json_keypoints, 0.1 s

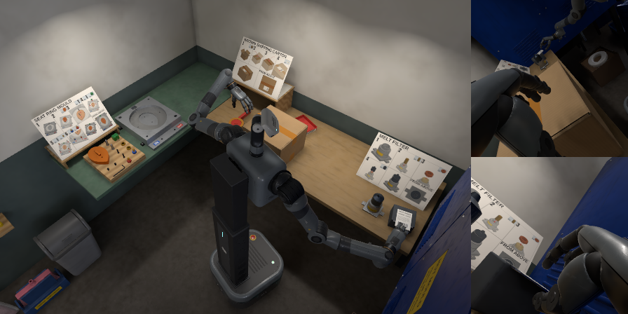R 577 -571 87, 86 15 -48, 47 10 87, 21, tips 17 21 124, 26 72 125, 6 44 75, -13 40 67. L 321 509 296, 5 -22 -97, -22 95 -23, 96, tips 17 14 121, 29 -107 123, 6 -108 124, -18 -109 120. Base. Camera -612 -818 1694, 36 55 -75, 82 -57 -2
{"right": {"points": [473.6, -589.0, 145.2, 567.4, -573.1, 69.2, 586.8, -569.1, 104.9], "thumb": [17.0, 20.7, 123.8], "index": [25.8, 72.1, 124.7], "middle": [5.6, 43.9, 75.2], "ring": [-13.1, 40.2, 66.7]}, "left": {"points": [315.3, 535.1, 413.0, 308.1, 563.6, 283.0, 333.7, 453.6, 309.2], "thumb": [16.8, 14.2, 121.0], "index": [29.2, -107.4, 122.6], "middle": [5.6, -108.2, 123.8], "ring": [-18.1, -108.5, 120.4]}, "base": [0.0, 0.0, 0.000]}

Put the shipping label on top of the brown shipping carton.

{"right": {"points": [489.9, -586.1, 144.2, 583.7, -570.4, 68.2, 603.0, -566.5, 103.7], "thumb": [17.1, 20.7, 123.9], "index": [25.7, 72.3, 124.8], "middle": [5.6, 43.9, 75.7], "ring": [-13.1, 40.2, 66.8]}, "left": {"points": [315.2, 534.9, 413.1, 307.9, 563.5, 283.1, 333.6, 453.4, 309.3], "thumb": [16.6, 14.2, 121.0], "index": [29.4, -107.3, 122.6], "ring": [-18.2, -108.5, 120.4]}}
